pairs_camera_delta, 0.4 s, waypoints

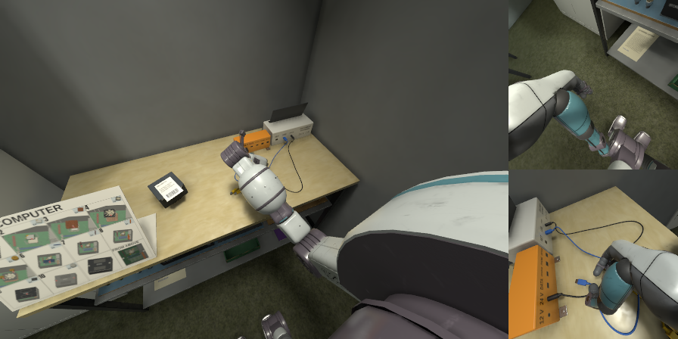R -3 -38 891, -19 0 98, 92 34 18, 10, tips 24 37 133, 26 80 135, 9 54 93. L -233 668 538, 47 52 71, 88 -36 -32, 119, tips 21 14 152, 30 -130 154, 6 -130 154. Base. Head -31 49. Camera 1495, 0 -66 -76

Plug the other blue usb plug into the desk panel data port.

R: position x=+3 y=+2 z=+27 rotation rx=-2.2 ry=+11.3 rz=-9.3 grip=+1 thumb thumb_x=+0 thumb_y=-1 thumb_z=+1 index index_x=+1 index_y=+0 index_z=+0 middle middle_x=+0 middle_y=+0 middle_z=+0 | L: position x=+0 y=+0 z=+0 thumb thumb_x=+0 thumb_y=+0 thumb_z=+0 index index_x=+0 index_y=+0 index_z=+0 middle middle_x=+0 middle_y=+0 middle_z=+0 | base forward=+0 left=+0 turn_left=+0.0
